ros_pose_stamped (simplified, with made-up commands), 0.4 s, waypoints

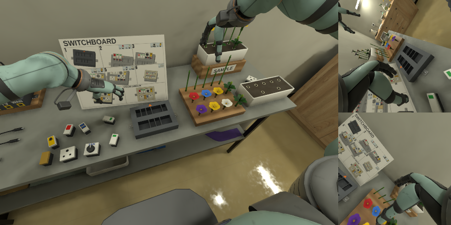R 484 -282 326, 0 1 -100, 100 0 0, 81, tips 13 -10 103, 18 89 104, 3 90 105. L 528 57 155, 24 2 -97, -4 100 1, 57, tips 12 -5 104, 18 -74 105, 3 -74 105. Base. Camera 134 -31 553, 56 -21 -80, -30 -95 4
right_pose: {position: {x: 0.4840, y: -0.2824, z: 0.3261}, orientation: {x: -0.707, y: -0.707, z: -0.002, w: 0.002}}
right_gripper: {position: 0.0806}
right_thumb: {thumb_x: 0.0126, thumb_y: -0.0104, thumb_z: 0.1033}
right_index: {index_x: 0.0178, index_y: 0.0890, index_z: 0.1043}
right_middle: {middle_x: 0.0034, middle_y: 0.0896, middle_z: 0.1053}
left_pose: {position: {x: 0.5276, y: 0.0568, z: 0.1551}, orientation: {x: -0.018, y: 0.992, z: 0.006, w: 0.121}}
left_gripper: {position: 0.0570}
left_thumb: {thumb_x: 0.0123, thumb_y: -0.0046, thumb_z: 0.1042}
left_index: {index_x: 0.0180, index_y: -0.0741, index_z: 0.1053}
left_middle: {middle_x: 0.0033, middle_y: -0.0742, middle_z: 0.1051}
base: {forward: 0.0000, left: 0.0000, turn_left: 0.000}

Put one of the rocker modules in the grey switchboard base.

right_pose: {position: {x: 0.4867, y: -0.2772, z: 0.3261}, orientation: {x: -0.707, y: -0.707, z: 0.001, w: 0.001}}
left_pose: {position: {x: 0.5298, y: 0.0609, z: 0.1535}, orientation: {x: -0.019, y: 0.993, z: 0.003, w: 0.119}}
left_gripper: {position: 0.0572}
left_thumb: {thumb_x: 0.0123, thumb_y: -0.0044, thumb_z: 0.1042}
left_index: {index_x: 0.0180, index_y: -0.0743, index_z: 0.1053}
left_middle: {middle_x: 0.0033, middle_y: -0.0744, middle_z: 0.1051}
base: {forward: 0.0005, left: 0.0008, turn_left: 0.000}
